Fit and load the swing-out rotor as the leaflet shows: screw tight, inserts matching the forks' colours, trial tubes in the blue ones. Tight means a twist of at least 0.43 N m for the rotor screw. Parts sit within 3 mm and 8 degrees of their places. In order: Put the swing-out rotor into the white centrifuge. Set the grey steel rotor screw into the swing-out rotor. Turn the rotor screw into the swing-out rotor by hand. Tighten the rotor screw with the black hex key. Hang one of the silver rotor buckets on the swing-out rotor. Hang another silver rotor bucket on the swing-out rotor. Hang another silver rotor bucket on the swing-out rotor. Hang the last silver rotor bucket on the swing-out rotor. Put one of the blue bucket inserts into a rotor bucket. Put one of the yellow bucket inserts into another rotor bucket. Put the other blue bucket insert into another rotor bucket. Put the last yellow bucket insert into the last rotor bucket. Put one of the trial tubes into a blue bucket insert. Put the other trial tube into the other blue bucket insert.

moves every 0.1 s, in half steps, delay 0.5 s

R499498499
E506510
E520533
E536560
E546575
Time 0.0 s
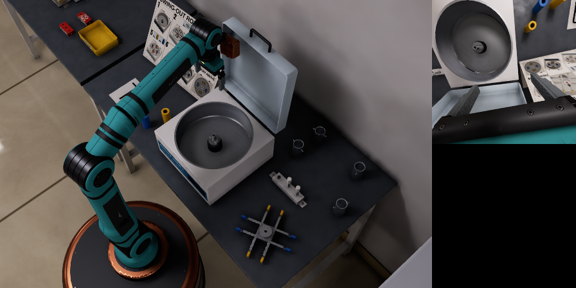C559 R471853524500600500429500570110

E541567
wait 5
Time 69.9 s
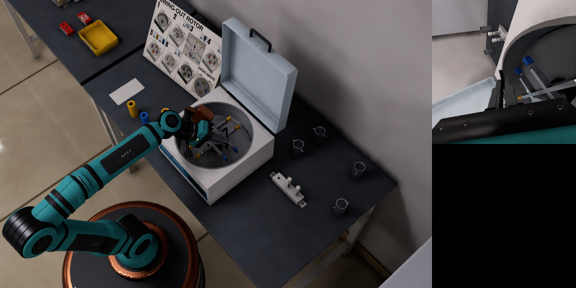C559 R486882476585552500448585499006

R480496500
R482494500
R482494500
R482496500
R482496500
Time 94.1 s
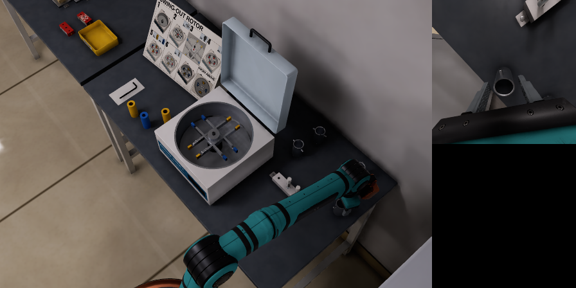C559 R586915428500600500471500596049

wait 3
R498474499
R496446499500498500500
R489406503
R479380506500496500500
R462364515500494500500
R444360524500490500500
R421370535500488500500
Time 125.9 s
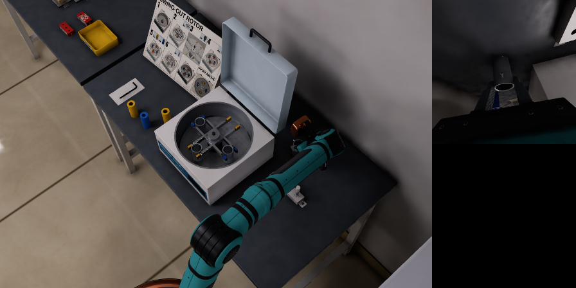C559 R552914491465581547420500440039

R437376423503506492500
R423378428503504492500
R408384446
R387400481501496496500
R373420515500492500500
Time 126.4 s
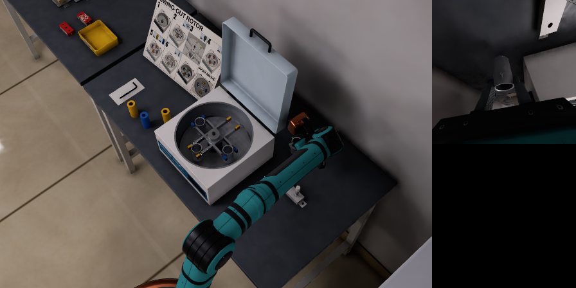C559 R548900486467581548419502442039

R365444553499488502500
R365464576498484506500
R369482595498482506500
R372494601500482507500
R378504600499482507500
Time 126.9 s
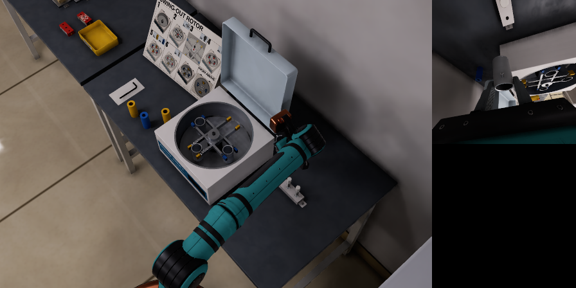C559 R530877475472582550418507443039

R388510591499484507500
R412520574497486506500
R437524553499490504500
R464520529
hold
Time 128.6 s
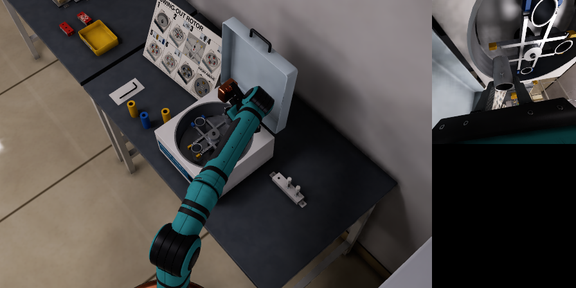C559 R487877505458581541430500428039

R500564497
R500558497
R499546499
R497532497
R497516497
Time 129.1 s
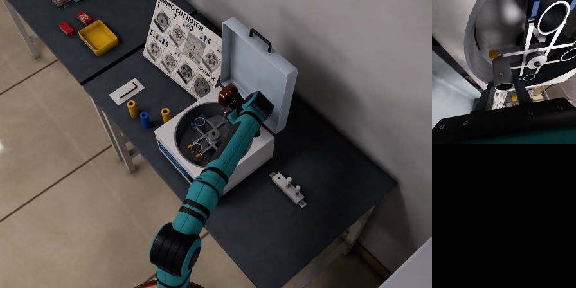C559 R487885505458581541430500428039

hold
hold
hold
R499498499500502500514
R499498499500502500511
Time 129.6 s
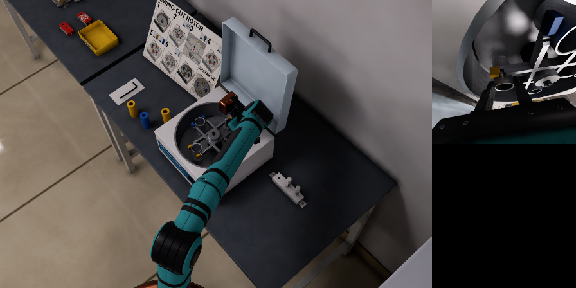C559 R487896505458581541430500428039

hold
hold
R499492499
R500472497
R503452492500498500500
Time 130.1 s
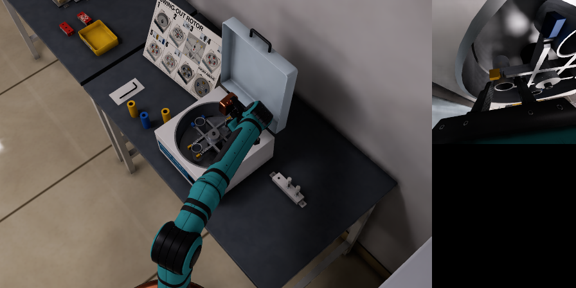C559 R487897505458581541430500429052

R520442466501498501500
R541444439503498503500
R563456416504500504500
R575466405504500504500
R582478403504500504500
R586484405504500504500
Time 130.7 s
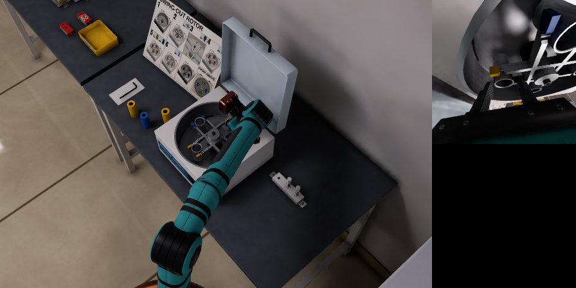C559 R488894505458581541430500429050

R592488411504500504500
R598490420504500504506
R608498439504500504500
R616504459504500504500
R622512487504500504500
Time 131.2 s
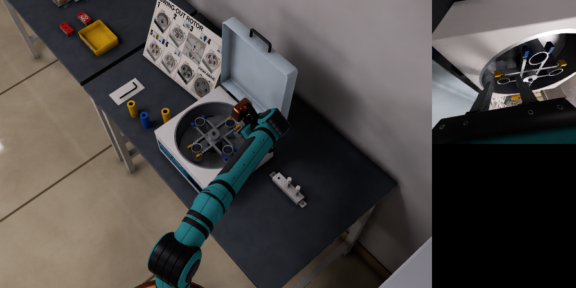C559 R500885490456579543430500428050

R622518510504500504500
R617524534504500504500
R611528551504500504500
R598530569506500506500
R585532584507500504500
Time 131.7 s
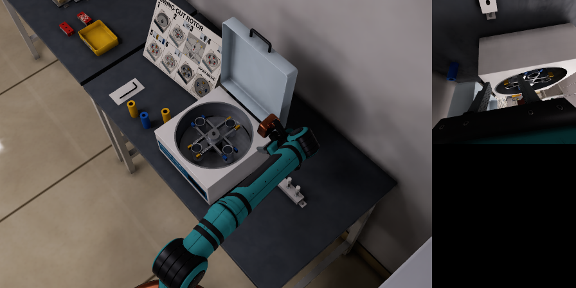C559 R521884474453575546430500429056

R562532598507500504500
R540532609507500504500
R508528618506500506500
R484526621506500506500
R463520620
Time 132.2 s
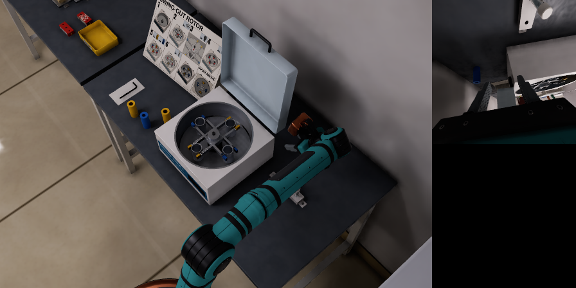C559 R546889481450572548430499428056

R448518616507502504500
R441516612
R441514606507502504500
R449512591
R461508569504500504500
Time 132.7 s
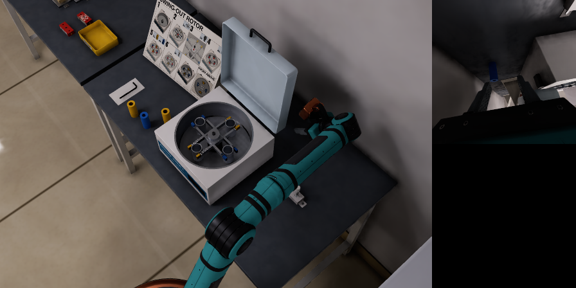C559 R554896504447568550431499428056

R475502538
hold
R494496503
hold
hold
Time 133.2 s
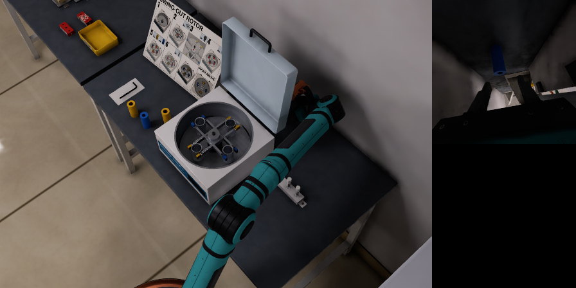C559 R543900528446565553430500428056

hold
R499512496
R499528496501500499500
R499542499
R499540499
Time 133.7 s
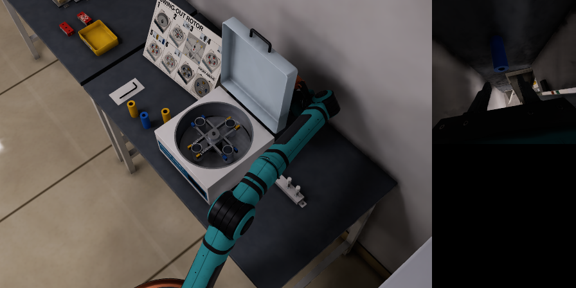C559 R540901533445564553430499428056

R499526499
hold
R499500499
hold
hold
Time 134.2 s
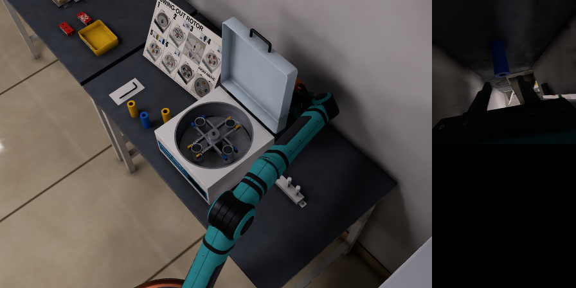C559 R540905533445564554430500428056

hold
R497496497500500500460
R497496497500500500460
R499496499500500500460
R499496499500500500468
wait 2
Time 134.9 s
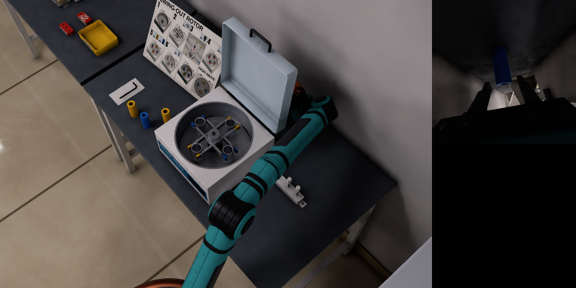C559 R540909533445564554430500428056

R506480483
R515464466
R532448435
R544442410
R554440392
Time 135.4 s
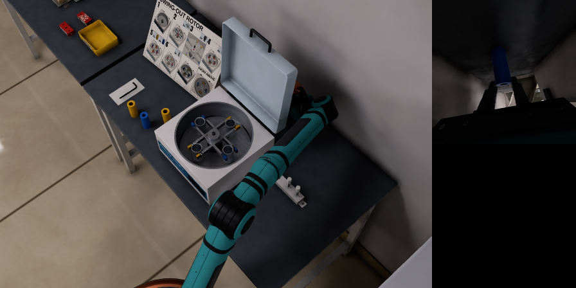C559 R540909533445564554430500428032

R555440385
R549436382
R537432380
R511426380
R486424382
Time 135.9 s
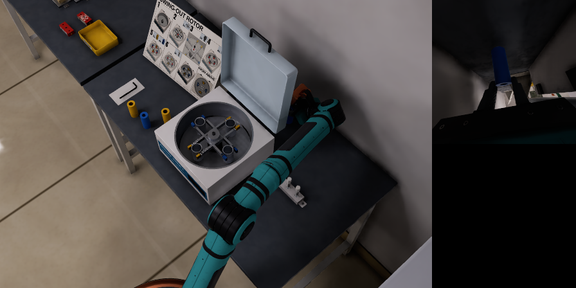C559 R546902523445564554430500429032

R455422391
R430424403
R409430418
R393436431
R382442445
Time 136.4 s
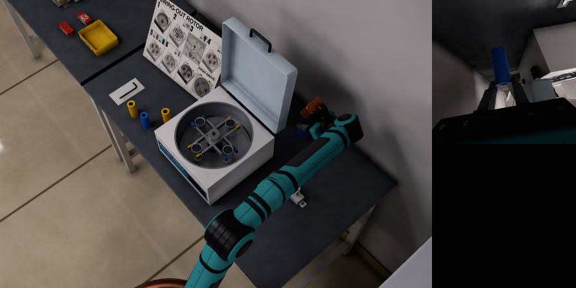C559 R554888498445564554430500429032

R373448456
R367456473
R363466486
R359478496
R357488500
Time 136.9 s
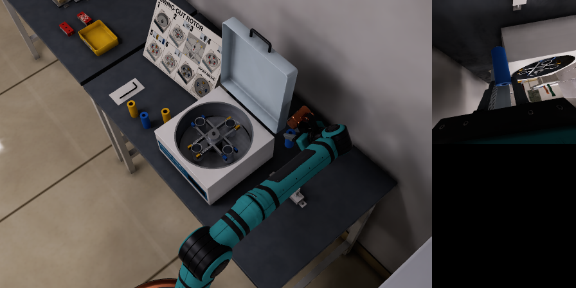C559 R538874480445564554430500429032

R361502501500500500500
R368514503
R391522500
R417520500
R451512498
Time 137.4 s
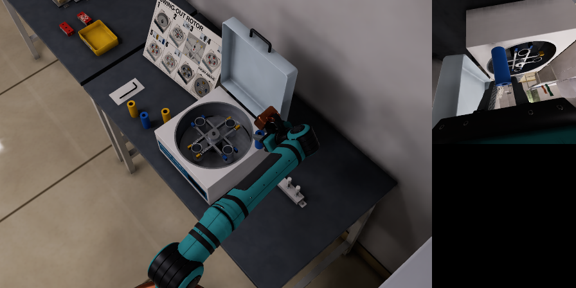C559 R510867476445564554430500428032

hold
hold
hold
hold
R497504497
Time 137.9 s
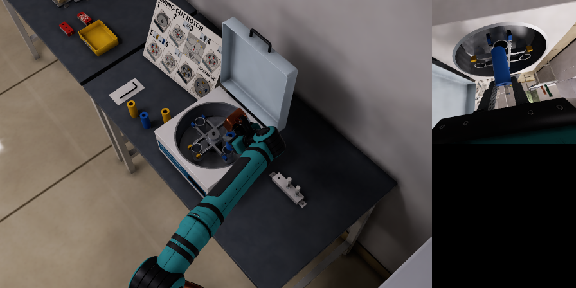C559 R486870477445564554430500428032

R496512496501500499500
R496522496
R497528497
R499540499
R499554499
R497566497
R499570496
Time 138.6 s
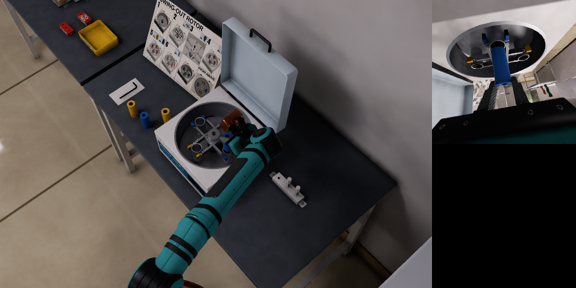C559 R484872477445564554430500428032

R500560497
R500544497
R499524499
hold
hold
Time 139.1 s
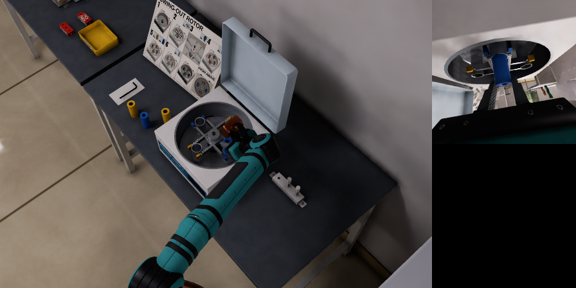C559 R484882477445564554430501428032

hold
R497496497501500501515
R497496497501500501511
hold
hold
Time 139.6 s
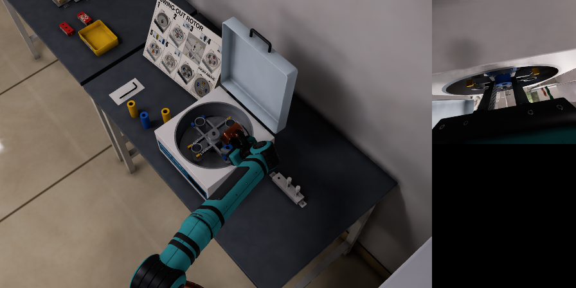C559 R484891477445564554430501428032

R499494499
R497476500499500499500
R491454506496500496500
R464444526489500489500
R436448552483500480500
R407466577476500473500
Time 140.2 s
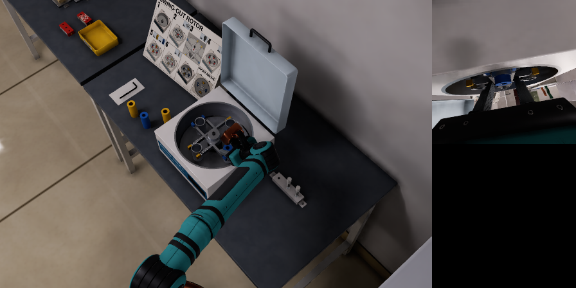C559 R484891477445564554430500428043

R393482588472500471500
R387496593471500470500
R387504593471500470513
R387510593471500470500
R387512593471500470500
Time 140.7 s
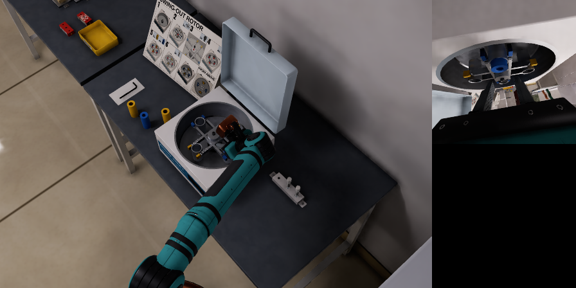C559 R480884480448569551430500428043

R387516593472500468500
R386522592472500468500
R387530590471500470500
R393542587471500470500
R406558578472500471500
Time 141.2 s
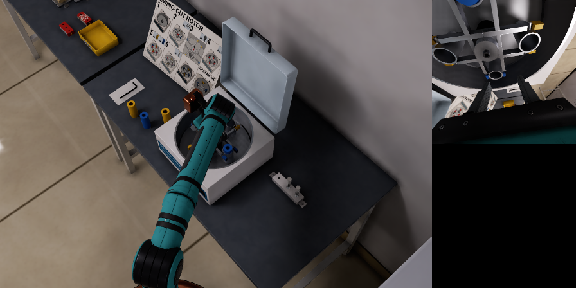C559 R457883500466588533430500428056

R420572564476500476500
R444572543483500483500
R466562525489500489500
R484538507
R494516500
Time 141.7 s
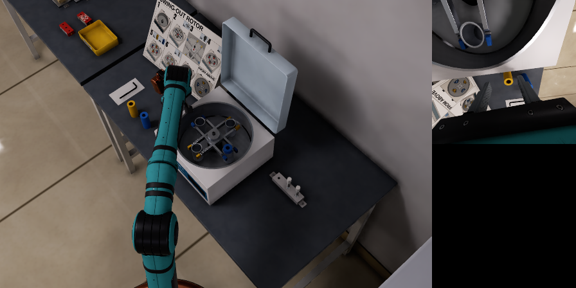C559 R434889519487598513430500428056

hold
hold
hold
hold
R499514499
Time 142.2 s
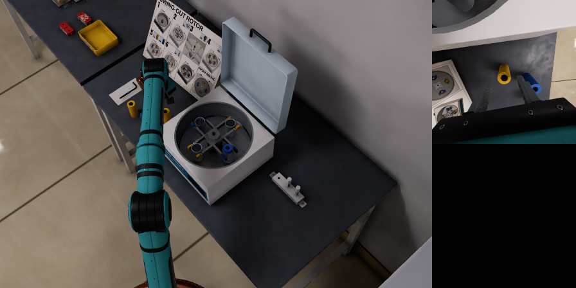C559 R423903529500600500430500428056

R499530499
R499542499
R499540499
R499526499
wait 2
R499498499
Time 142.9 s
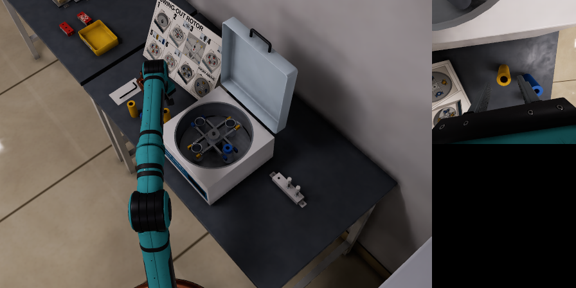C559 R423905529500600500430500428056

hold
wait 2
R499496499500500500460
R499496499500500500460
R499498499500500500460
R499498499500500500490
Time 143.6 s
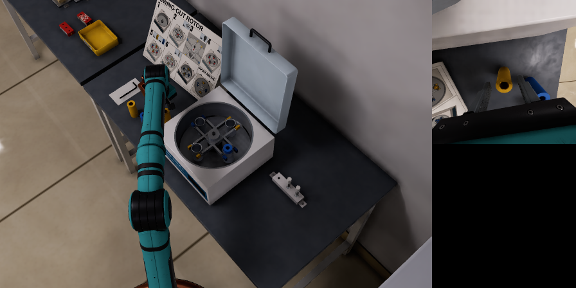C559 R423911529500600500430500428056

R497498497500500500490
R497498497500500500490
hold
hold
hold
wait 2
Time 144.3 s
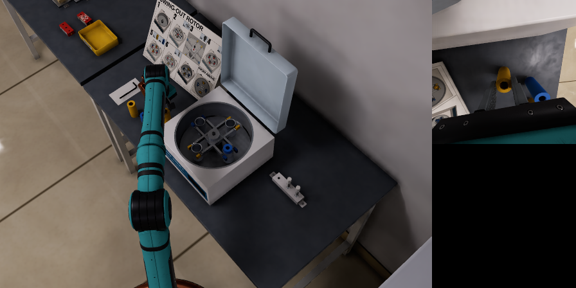C559 R423911529500600500430500428030

hold
hold
R499498499
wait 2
R499474499
R500444497
R503402492
R507372485
R516354471
R526348455
R542360431
R558380410
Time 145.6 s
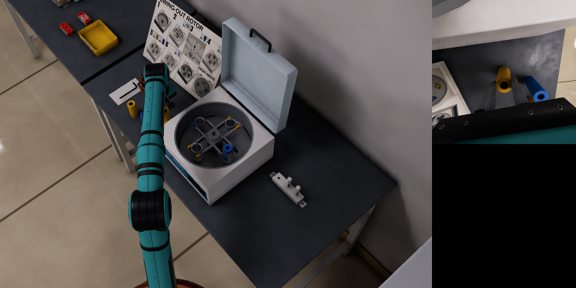C559 R423908529500600500430500428030

R571412389
R581442374
R587472366
R590492363
R586506367
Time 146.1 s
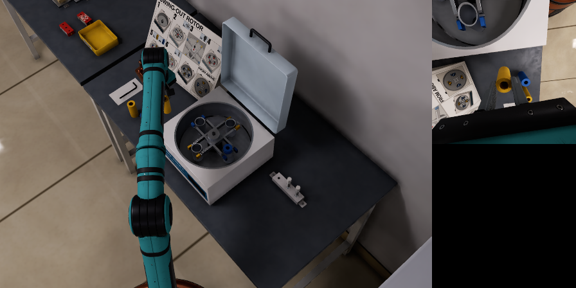C559 R427880523500600500430500428030

R578514377
R561522402
R543524430
R523520461
hold
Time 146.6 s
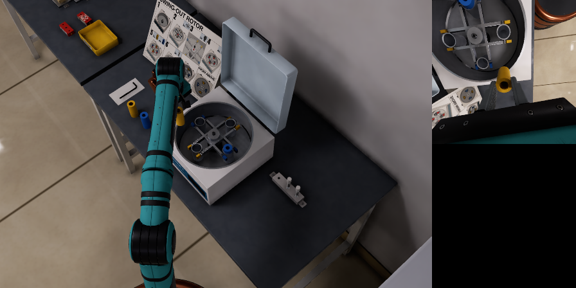C559 R444868498499600500430500428030

hold
hold
R497504497501500499500
R497514497
R499522496
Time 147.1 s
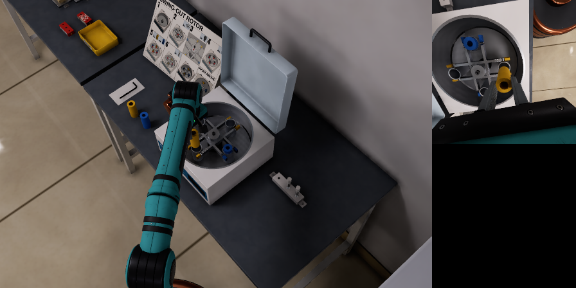C559 R457873479500600500430500428030

R499528496
R497540497
R497556497
R497568497
R499566499
